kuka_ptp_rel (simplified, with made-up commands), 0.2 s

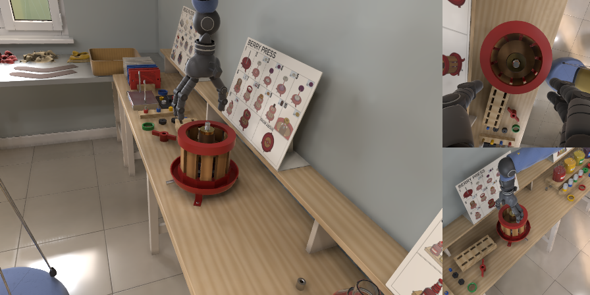R joints 105 37 -116 103 -71 8 -25, 765 -212 1047, -1 1 -100, -100 0 1, 132, tips 0 -79 177, 15 76 178, -15 76 178. Torso joints 827. Base. Camera 305 -1028 1452, 49 72 -50, 85 -52 8

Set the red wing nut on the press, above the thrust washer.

PTP_REL {A1 -1.49, A2 -3.85, A3 -0.07, A4 -0.95, A5 1.57, A6 -0.45, A7 -2.25}
GRIP(116.8)
SET_thumb({thumb_x 0.0, thumb_y 2.3, thumb_z 0.7})
SET_index({index_x 0.0, index_y -6.5, index_z 0.7})
SET_middle({middle_x 0.0, middle_y -5.9, middle_z 0.6})
